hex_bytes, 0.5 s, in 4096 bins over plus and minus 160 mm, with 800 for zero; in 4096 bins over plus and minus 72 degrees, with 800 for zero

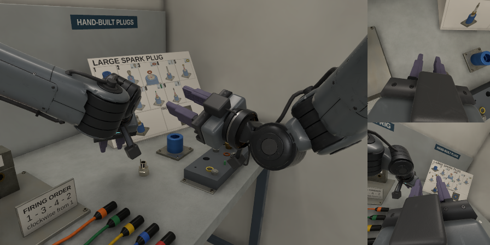R -3 151 513, -72 -13 68, 64 -50 58, 39. L -181 296 615, -29 76 58, 89 0 45, 30. Base. Camera 387, 0 36 93, 100 -1 0

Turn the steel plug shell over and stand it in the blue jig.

7CE8768948688528149697E98617EB7B77CD873AD4800800800
